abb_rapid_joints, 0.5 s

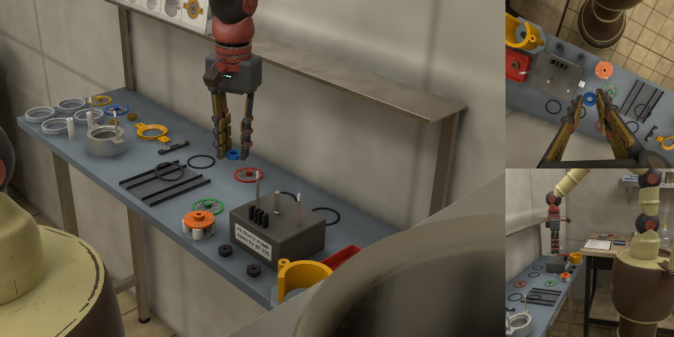R joints 14 5 33 98 1 44 -20, 526 -117 174, 0 1 -100, -10 100 1, 28. Torso joints 265. Camera -467 -687 748, 78 41 -48, 47 -88 0
MoveAbsJ [13.8,4.9,32.7,98.3,1.0,44.2,-20.0], vmax, fine, tool0;
g_MoveTo 27.8;
Set_torso [265.0];

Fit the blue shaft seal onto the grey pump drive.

MoveAbsJ [25.1,7.2,33.1,96.7,0.0,43.0,-16.1], vmax, fine, tool0;
g_MoveTo 22.6;
